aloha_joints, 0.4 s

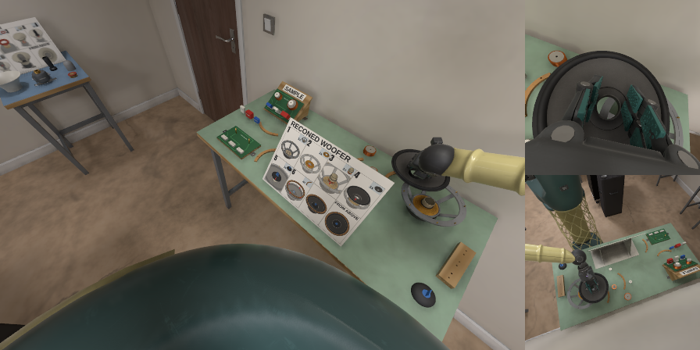R joints 104 37 51 107 43 57 103, 855 -185 178, 66 -11 -74, -18 -98 -1, 44. Torso joints 815. Base. Camera 113 39 805, 51 32 -80, 53 -85 0
[1.824, 0.650, 0.898, 1.863, 0.755, 1.000, 1.795, 0.40, 0.815, 0.000, 0.000, 0.000]

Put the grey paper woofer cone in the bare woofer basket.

[1.820, 0.748, 0.861, 1.902, 0.729, 1.083, 1.884, 0.31, 0.815, 0.000, 0.000, 0.000]
